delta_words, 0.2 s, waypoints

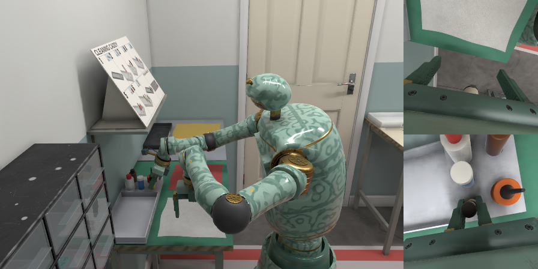R -242 739 1201, -42 91 3, 3 -2 100, 21. L -40 663 886, 0 100 1, 100 0 -3, 110. Base. Camera 788, -1 39 92, 100 3 0

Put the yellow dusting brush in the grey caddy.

R down 2 away 1 open 15 L left 1 down 1 close 40 B500500500
